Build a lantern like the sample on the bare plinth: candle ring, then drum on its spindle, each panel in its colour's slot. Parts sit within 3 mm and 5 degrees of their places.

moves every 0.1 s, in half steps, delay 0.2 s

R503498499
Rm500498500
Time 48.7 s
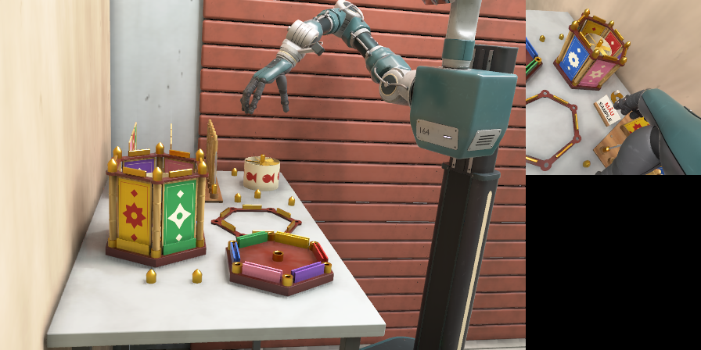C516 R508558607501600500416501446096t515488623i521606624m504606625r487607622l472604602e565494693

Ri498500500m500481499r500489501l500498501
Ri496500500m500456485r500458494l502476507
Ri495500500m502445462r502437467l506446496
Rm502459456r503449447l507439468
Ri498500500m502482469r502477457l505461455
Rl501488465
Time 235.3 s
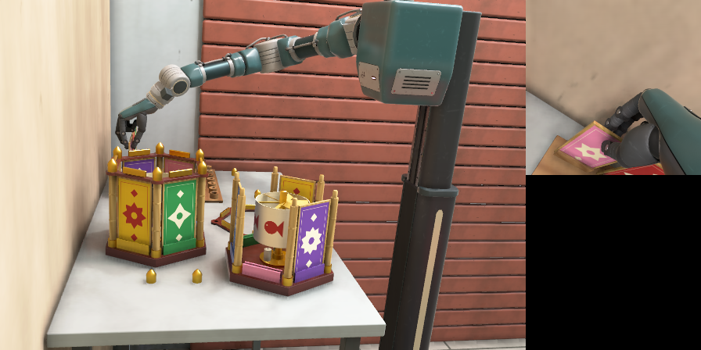C516 R411592616492600498402492483001t515537625i525553626m507553626r490540566l479539559e509525663

R503490499t502516494i498494497m499496497r500500497l500500497
R503482497t502515494i498493497m499494496
R503466497i498492497m500493497r500500497l501500497
R504448495r500500497
R504426491500496500500l501501498
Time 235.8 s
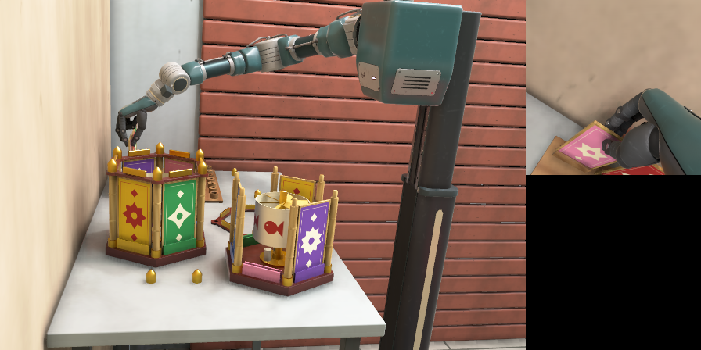C516 R411587616492600499402492483000t515539624i524554626m506554625r490540562l479539556e509523663

R506412481502492501500r500500497l500500498e497464507
R511404463502490501500e492462503
R518404447501488498500r500501497l500500498e488466497
R522408433501488498500e486470492
R525412426503488499500
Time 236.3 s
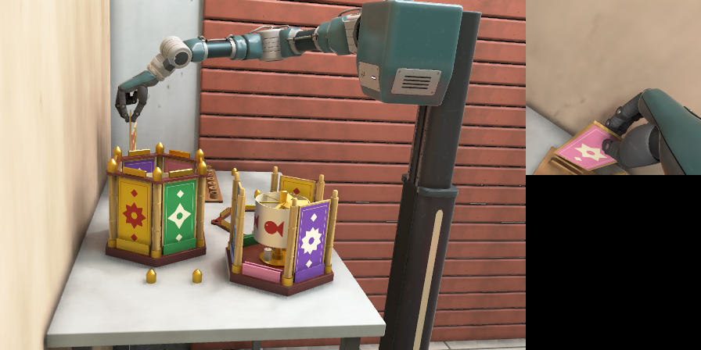C516 R413567610492600499403492477000t515539624i523553626m507554625r491540559l479539553e508515665

R527420420503486499500t501514495r499501499l500501499
R529424417501486498500
R532428414501484498500
R533432412502484501500r500501499l500501499
R536438409502484501500
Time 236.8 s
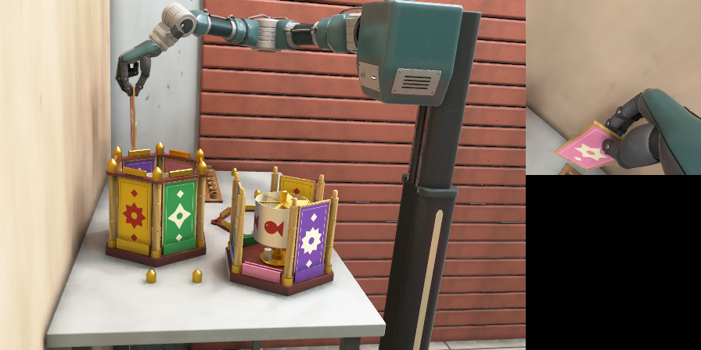C516 R420545588493600499407493463000t515539624i523553626m507554625r490542557l478541552e503509660

R539442408501484498500e471476462
R542444405501484498500
R544448406501484498500
R551456404503484499500
R555462406502484501500
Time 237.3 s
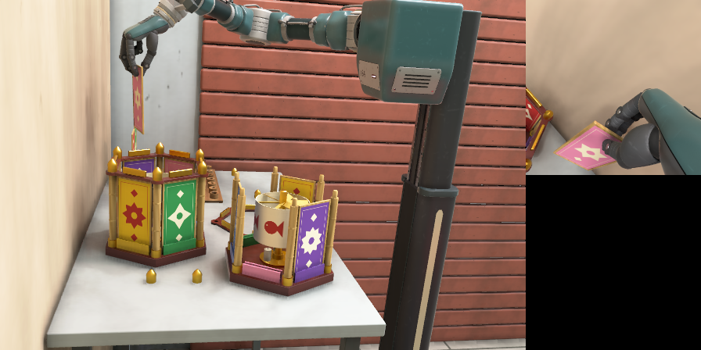C516 R430531565493600500413494451000t515539624i523553626m507554625r490542556l478541551e495503650

R561472406502482501500e478480454
R566482406501482498500e479480452
R567492407501482498500
R570500406501484498500
R569506408502484501500
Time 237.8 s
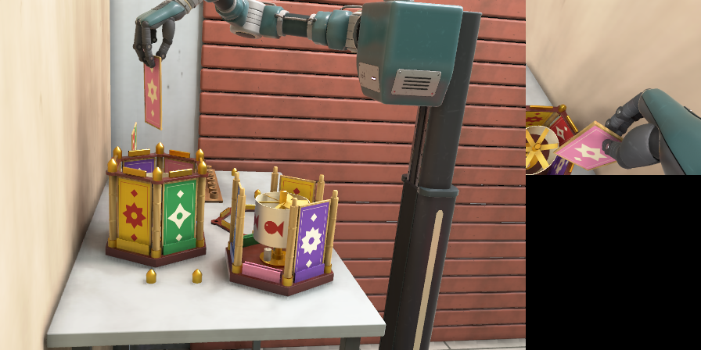C516 R444527544494600500421495439000t515539624i523553626m507554625r490542556l478541551e489499637

R571512408502482501500
R568518409501482498500
R569520408501482498500e485502433
R568522409503484499500e487502427
R568524409502484501500e491504424
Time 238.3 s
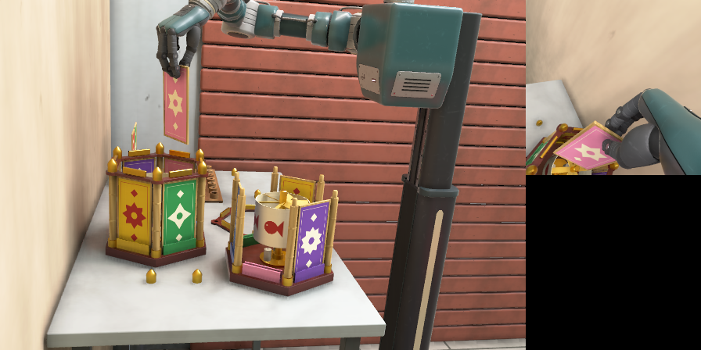C516 R462530521494600501431497428000t515539624i523553626m507554625r490542556l478541551e485499620

R570532410500484500500e494512426
R570530412500484500500
R570536417501484498500
R569540418501484498500
R569550423500484500500
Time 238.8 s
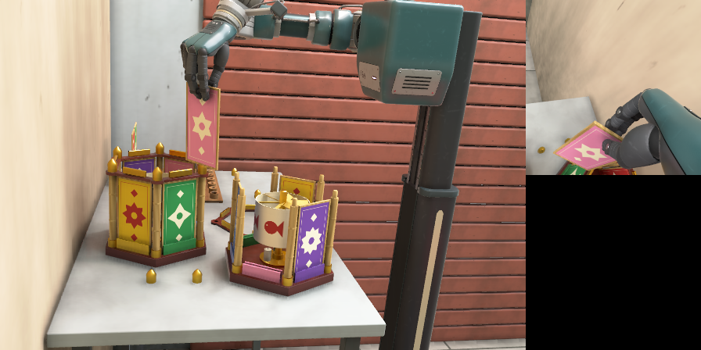C516 R479537499495600501442498419000t515539624i523553626m507554625r490542556l478541551e483501600

R571556430502484501500
R571566441502486501500m499493496e513528438
R570574451500486500500
R565584469500486500500
R560592486500486500500
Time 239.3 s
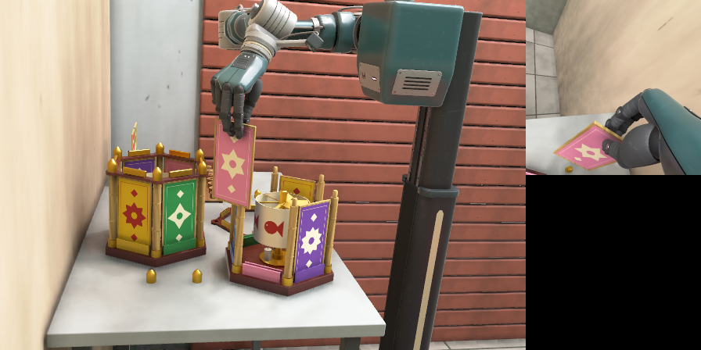C516 R497553482495600502453499412000t515539624i523553626m507554625r490542556l478541551e486508584

R552596505500488500500e513572499
R544594519501490498500e515586515
R533578525501490498500e516584524
R522560525e515572526
R513532514500496500500e510542517
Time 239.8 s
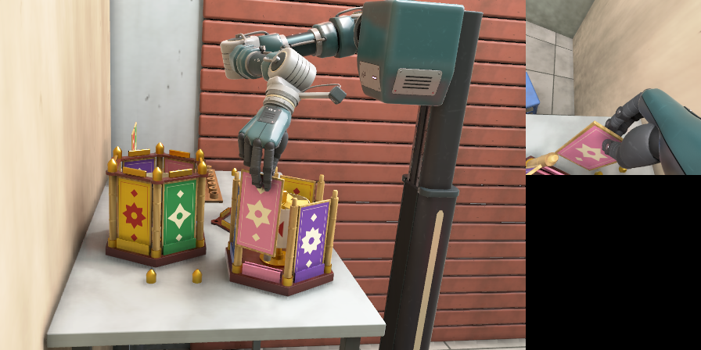C516 R509577484495600502464500407000t515539624i523553626m506554625r490542556l478541551e490527584

R506512507e506518507
hold
hold
hold
hold
hold
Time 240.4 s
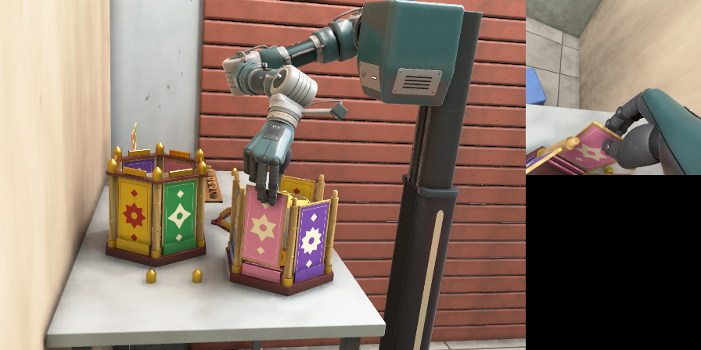C516 R510580486496600502464500407000t515539624i523553626m506554625r490542556l478541551e491532586

R502500501
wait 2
R503500503
R504500506499502502500
R506500511497502501500
R508502512498502499500
R505502513498502499500
R503506508
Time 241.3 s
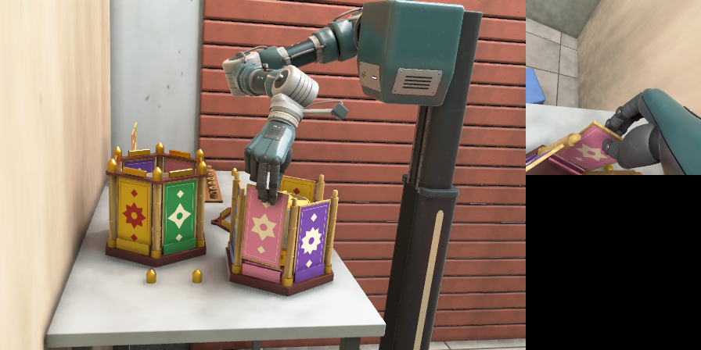C516 R511580488496600501463499407000t515539624i523553626m506554625r490542556l478541551e491533588

R505508504
R504512502
R504512502497500501500
R501512503
R503510503
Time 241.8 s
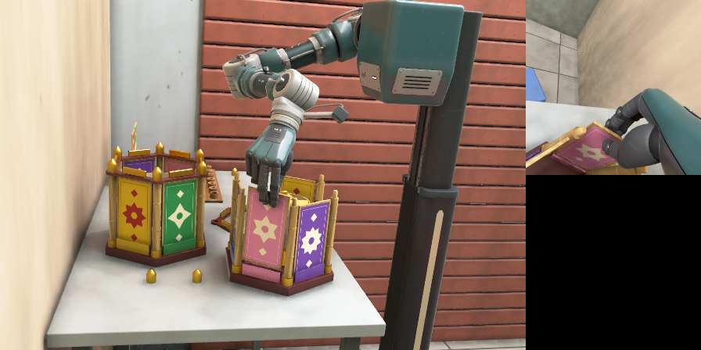C516 R511583489495600499463497407000t515539624i523553626m506554625r490542556l478541551e492535590

R503510503498500499500
R503508503496500498500
R502506505495500496500
R501506507493500497500
R501506509492500499500
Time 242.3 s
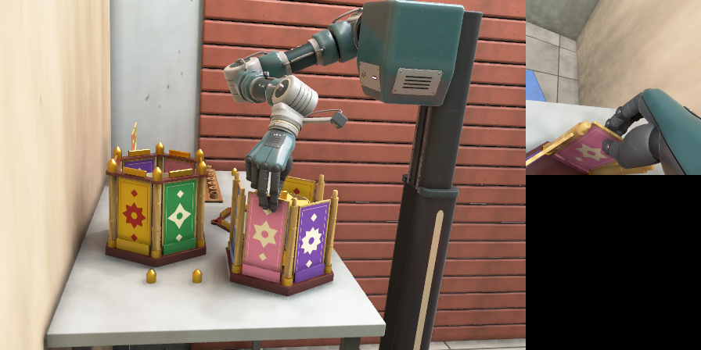C516 R511585490497600497463496407000t515539624i523553626m506554625r490542556l478541551e492537592

R502508512494500500500
R501508509494500500500
R500510506
R500510504
R501512503498500499500
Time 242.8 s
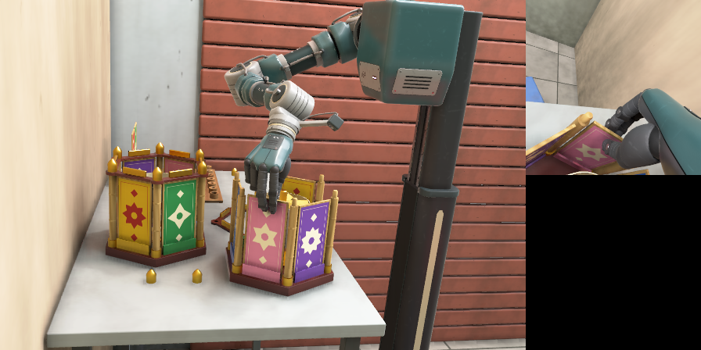C516 R511587492498600491463491408000t515539624i523553626m506554625r490542556l478541551e493540598

R502512501
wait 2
R500502500t501509497i499495498m499496498
Rt500502500i500499500m500499500
R501500498t500499500i500501500m500501500
Rt500499500i500502500m500501500
R501498498t500498500i500502500m500502500
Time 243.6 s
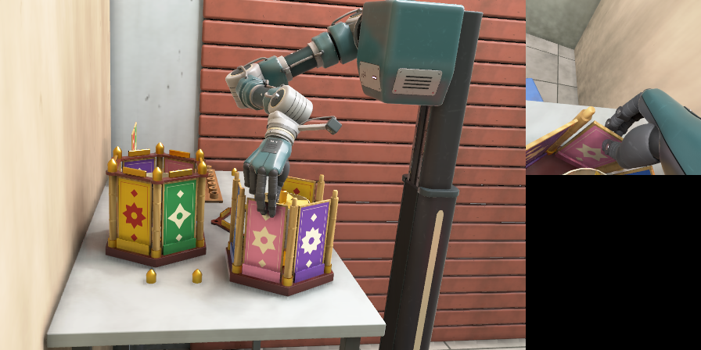C516 R511588492498600490463490408001t514538625i524554626m506554625r490542556l478541551e493542599

R502492501t500498500i500503500m500503500
R503468499t500493500i500508500m500507500r500499502l500499501e488478497
R503442499t500490500i500512500m500511500r500497503l501497503e483464493
R503416499r500498506l501498505e480454491
R503410499t501495500i500505500r500499504l500499503e480450490
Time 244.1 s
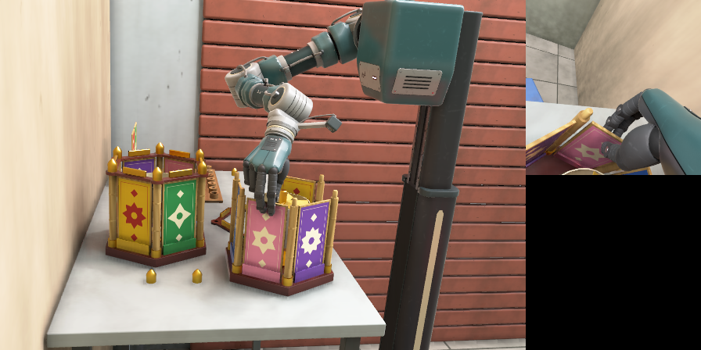C516 R511582492498600490462490408016t514531625i524562626m506562625r490541558l478540552e491538598

R503438499r500500503l500500502
Rr500500502l500500502
R503498499r500500502
Rr500500502
Rr500500502l501500502
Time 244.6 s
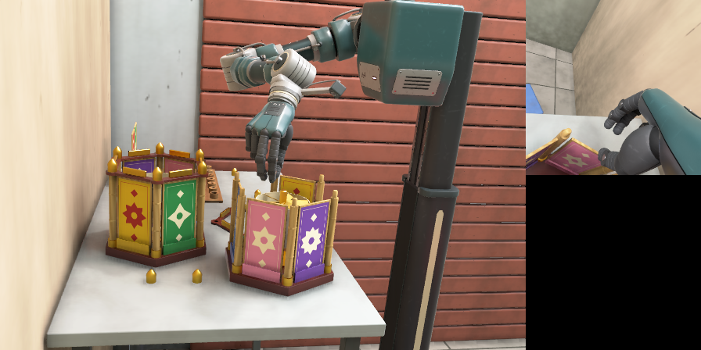C516 R511570492498600490463490408026t515526625i524567626m506567625r490540563l478539557e489531597

Rr500500502
hold
Rl500500501
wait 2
B498498504
B492492516
R503500499 B483483533
R506498502499500502500 B474474550
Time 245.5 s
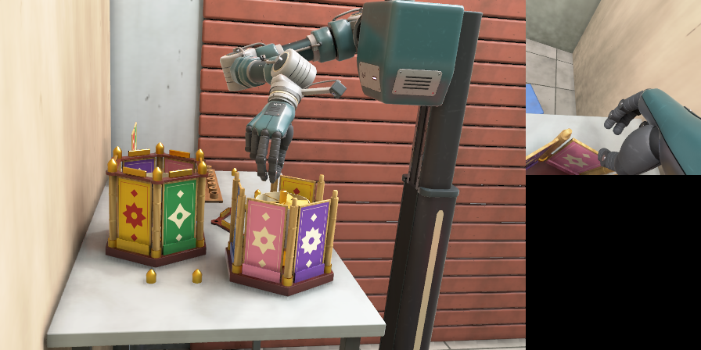C516 R514570492499600491465491407026t515526625i524567626m506567625r490540566l479539559e489531596

B468467562
R505498504 B465462570
B464461573
B466463570
B469467562
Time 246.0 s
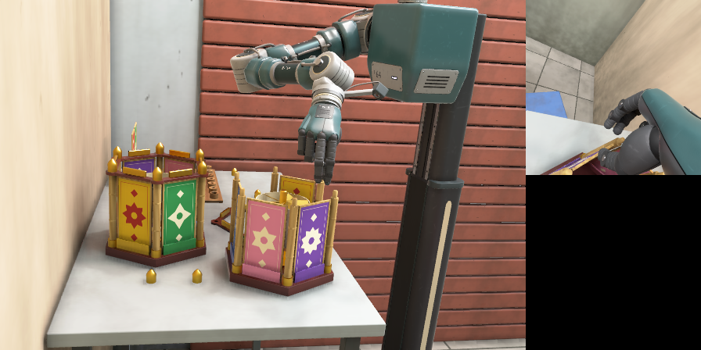C516 R543570497500600490485490402026t515526625i524567626m506567625r490540566l479539559e497531593

B475474550
B483482535
B492492517
hold
hold
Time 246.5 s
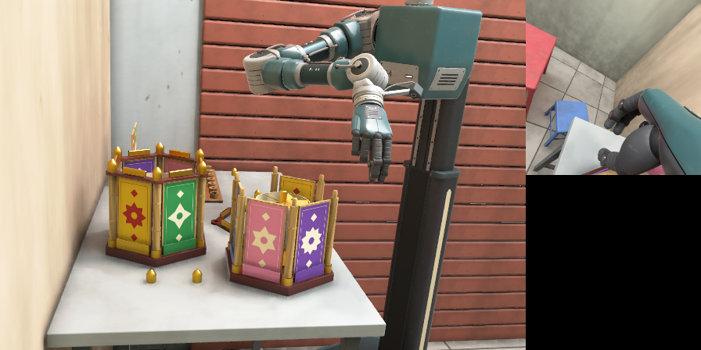C516 R564570504501599490501490401026t515526625i524567626m506567625r490540566l479539559e504531592

hold
hold
hold
hold
hold
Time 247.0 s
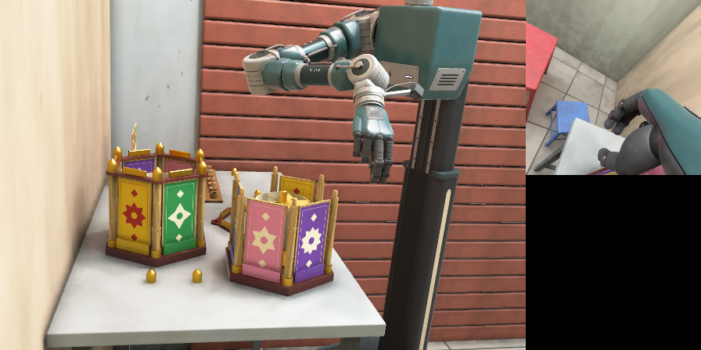C516 R563570504502599490500490400026t515526625i524567626m506567625r490540566l479539559e503531592

hold
R492474510500504500500
R477450523500508500500
R455442546500512500500
R436454564500514500500
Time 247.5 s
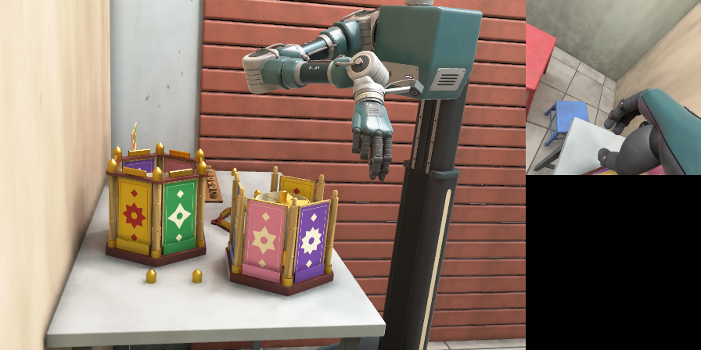C516 R560564507501599490497490401026t515526625i524567626m506567625r490540566l479539559e502529594

R423466576502516501500e458474591
R419476579502516501500e462476601
R417484578502516501500e469480609
R417490578502518501500e479488613
R417494578502518501500e485484617
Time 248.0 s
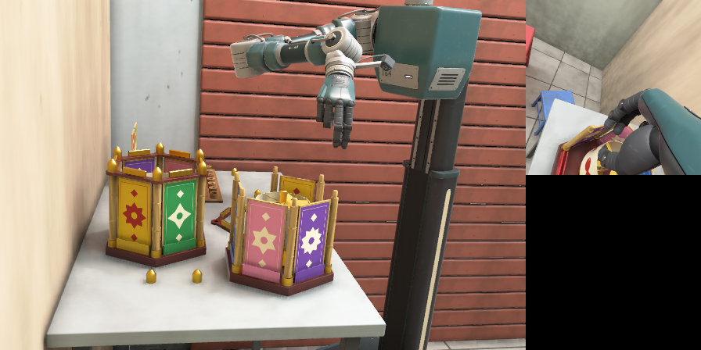C516 R539557526500600490483490402026t515526625i524567626m506567625r490540566l479539559e492523616

R417498578502518501500
R415498577500520500500
R415500577500520500500
R415502577502520501500
R414502575502522501500
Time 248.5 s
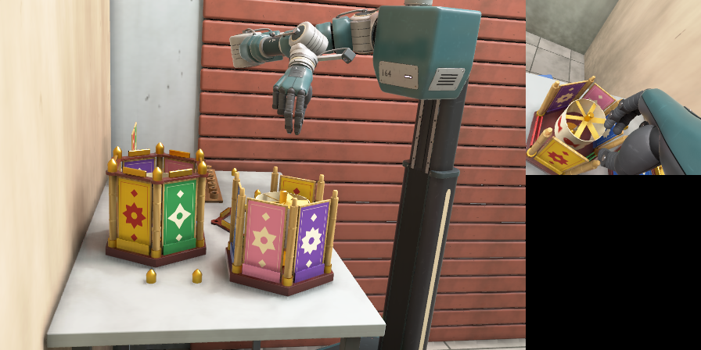C516 R516556546498600490466490406026t515526625i524567626m506567625r490540566l479539559e492520646

R414504575502522501500e531478602
R414504575500522500500e536474595
R413504574502522501500
R411506573502522501500
R410506570502522501500
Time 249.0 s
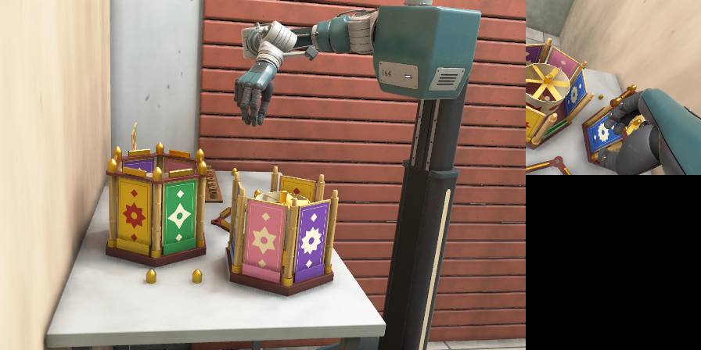C516 R496557563497600492450491414026t515526625i524567626m506567625r490540566l479539559e499515671

R410506570500522500500
R410506570500522500500
R410508570500522500500
R410508569501522503500
R410510569501522503500
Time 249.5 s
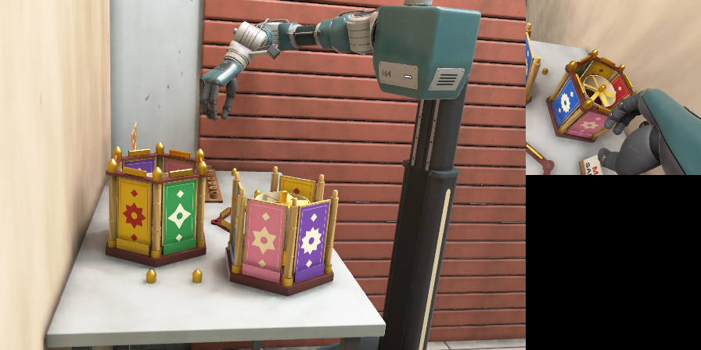C516 R469560583496600493433492426026t515526625i524567626m506567625r490540566l479539559e508511684

R411510571502522501500
R411510573500522500500e512488514
R414510575500522500500
R417510578501522503500
R422512582501522503500
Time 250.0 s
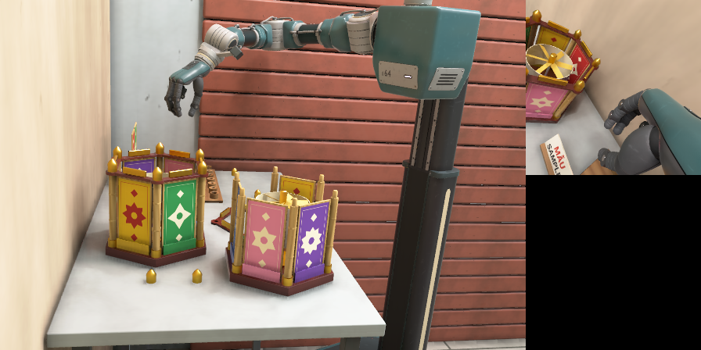C516 R448562600494600494421492439026t515526625i524567626m506567625r490540566l479539559e511509689

R425510586501522503500
R430510590500522500500
R434512594502520501500
R438512595502520501500
R442512597502520501500
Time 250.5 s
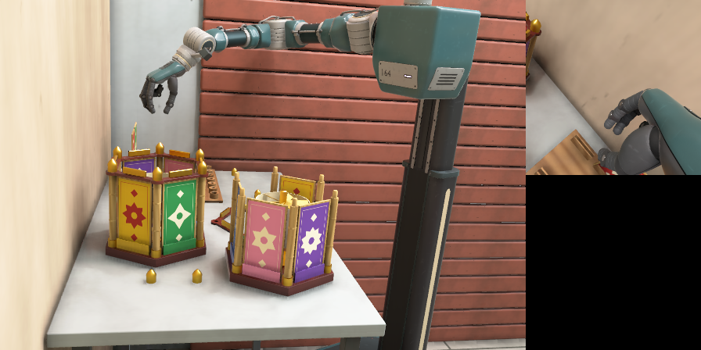C516 R426566624493600496411492456026t515526625i524567626m506567625r490540566l479539559e513509691

R444514598499520502500
R446518599501518503500
R449522600502518501500
R452526599502518501500e485506485
R454534598502516501500
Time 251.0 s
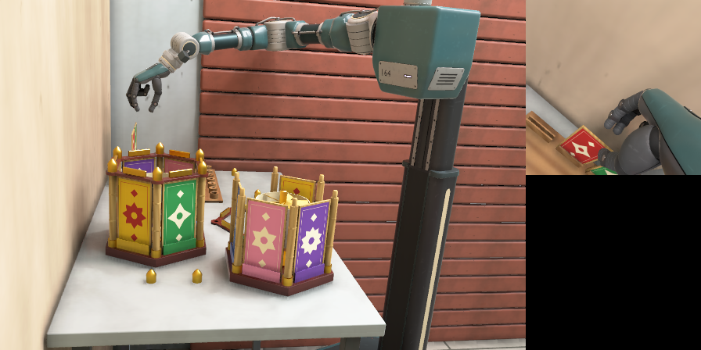C516 R412570647493600498405492470026t515526625i524567626m506567625r490540566l479539559e513510691

R458542591501516503500
R471556568499514502500
R484558543502510501500
R494538519502506501500
hold
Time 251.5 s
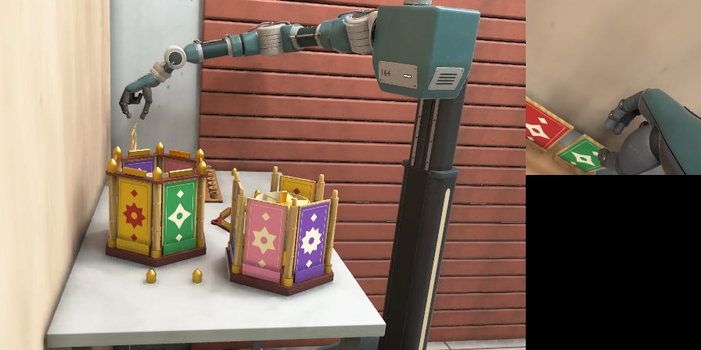C516 R402583668493600499402493482026t515526625i524567626m506567625r490540566l479539559e509515685

hold
hold
R505498498
R505500498t500503500i500496500m500498500
R505510498t500506500i500493500m500495500
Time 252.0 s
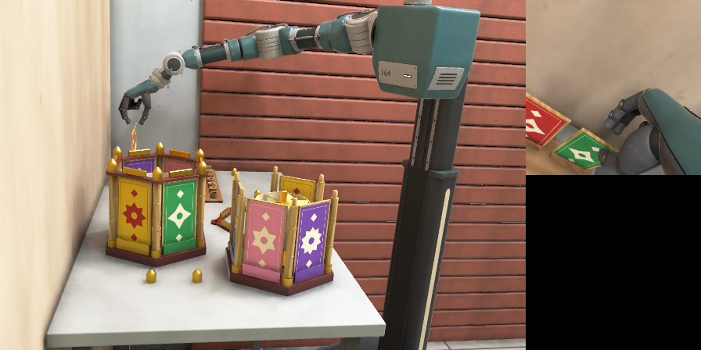C516 R402585668492600499402492483026t515526625i524567626m506567625r490540566l479539559e509516685

R504520495
R504526495t500505500i500493499m500495500
R504526495t500505500i500493499m500495500
R504520500t500505500i500494500m500495500
R505512498t500505500i500495500m500495500
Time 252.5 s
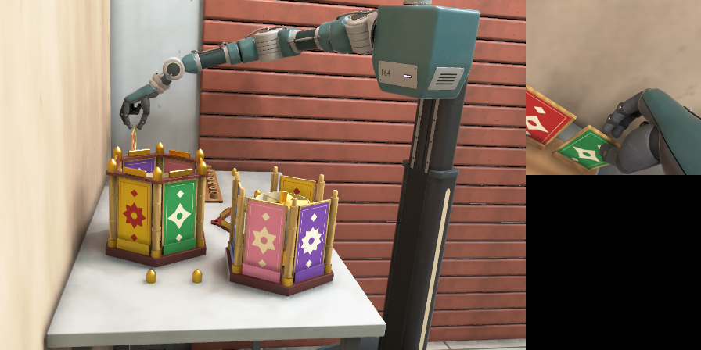C516 R402590668492600499402492483010t515534625i524557625m506561625r490540566l479539559e508518683

R505504498t500505500i500495500m500495500
Rt500505500m500495500
Rt500500499i500499500m500495500
Rt500505498i499496499m500499499
R505498498t501511496i498494498m500498498r500501499l500501499
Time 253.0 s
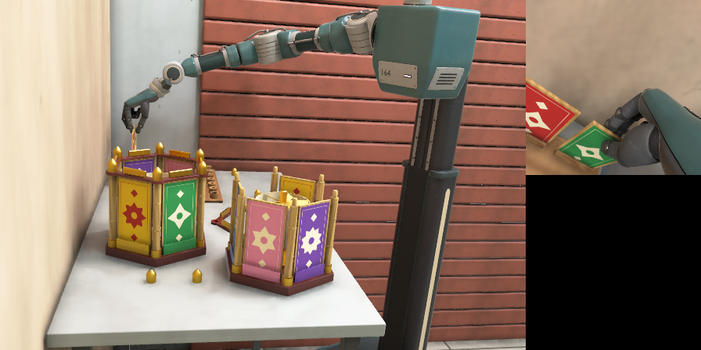C516 R402592668492600499402492483002t515537625i524553626m506553626r490540566l479539559e507519682

R505494498t501517495i498492497m499496497r500500497l501500497
R505488498t501517494m499495497
R505480498i498491496m499494497r500500497l501500497
R505464498m500494497r500500497l501500497
R502450494499498502500r500500497
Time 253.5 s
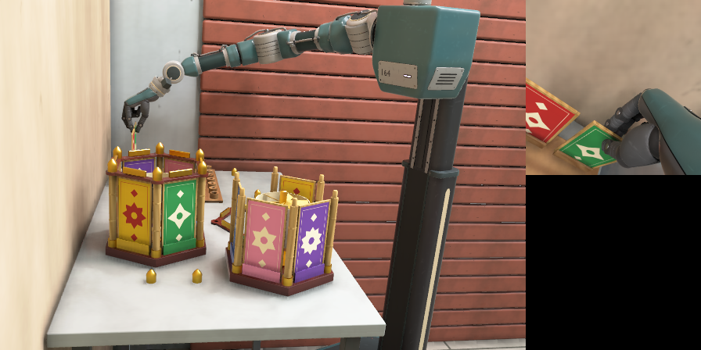C516 R402590668492600499402492483000t515539624i525553626m506554625r490540562l479539556e508518683

R496452483499494502500t501515495r500500497l500500498
R489466465500490500500
R480470435500484500500r500501497l500501498
R479468411499476502500
R489466393499470502500e470498459
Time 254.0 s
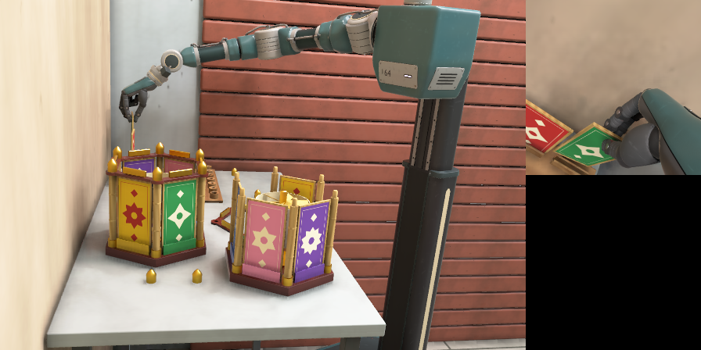C516 R399581662492600499403492477000t515539625i525552626m506554625r491540559l479539553e506516681

R501466390499468502500t502515495r499501499l500501499
R521464389497466503500
R539466393497464503500
R556470402497462501500r500501499l500501499
R571472408499462502500
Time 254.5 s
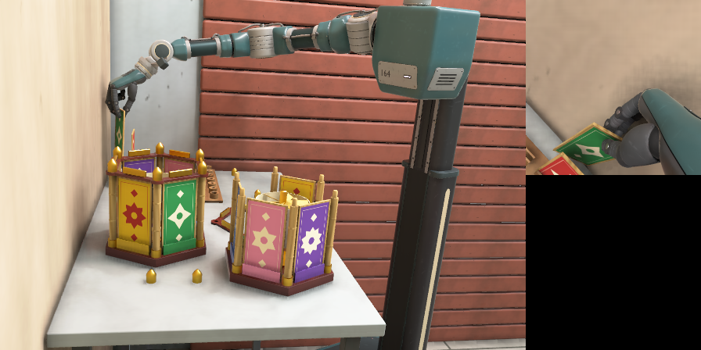C516 R400573634491599495414489450000t515539625i525552626m506554625r490541557l479541551e502515676

R582478418499460502500
R588478424497460501500
R592480430497460501500e518490525
R594482436497460501500e515488521
R595484438497460501500
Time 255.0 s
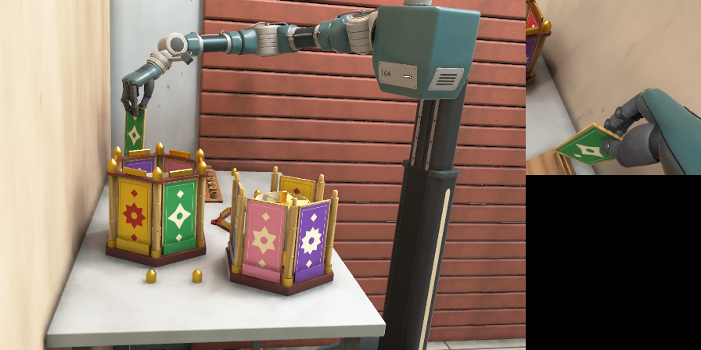C516 R423567612492599490439487422000t515539625i525552626m506554625r490542556l478542551e507514683

R595486440498460499500
R596488443498460499500
R595488444497458501500
R597490445497458501500
R597490445497460501500
